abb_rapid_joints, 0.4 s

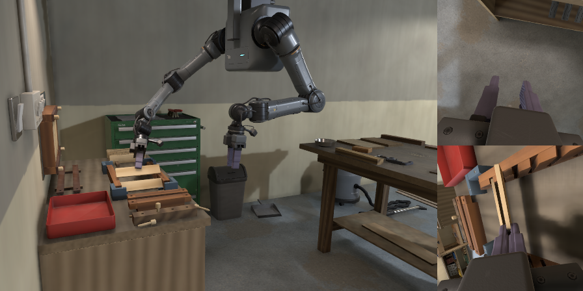R joints 48 23 -89 60 -22 8 121, 546 -17 77, 25 68 -69, -1 -71 -71, 5. L joints -39 1 6 128 -22 -82 16, 227 260 126, 11 3 -99, -4 -100 -4, 35. Torso joints 630. Base. Camera 819 1388 458, -42 -89 -20, -91 42 2
T_ROB_R: MoveAbsJ [48.3,23.0,-88.6,60.2,-21.8,8.5,120.9], vmax, fine, tool0;
T_ROB_R: g_MoveTo 4.9;
T_ROB_L: MoveAbsJ [-39.4,0.6,6.0,128.4,-21.9,-82.5,15.7], vmax, fine, tool0;
T_ROB_L: g_MoveTo 34.5;
Set_torso [630.2];
Set_base [0.0,0.0,0.0];

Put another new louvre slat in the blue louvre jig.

T_ROB_R: MoveAbsJ [48.5,21.5,-90.5,58.2,-19.8,9.4,122.4], vmax, fine, tool0;
T_ROB_R: g_MoveTo 0.0;
T_ROB_L: MoveAbsJ [-39.4,0.5,6.1,128.5,-22.0,-82.5,15.6], vmax, fine, tool0;
Set_base [0.0,0.1,0.0];
